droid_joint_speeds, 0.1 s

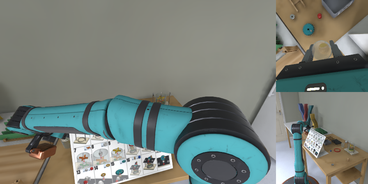R joints -75 9 97 -32 74 -85, 349 631 918, 49 -10 -86, -20 -98 0, 51. Base. Camera -66 252 1393, 88 6 -47, 7 -100 -1

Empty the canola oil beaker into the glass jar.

[-0.29, -0.05, 0.22, -0.03, -0.23, -0.08, 0.63, 0.000, 0.000, 0.00]
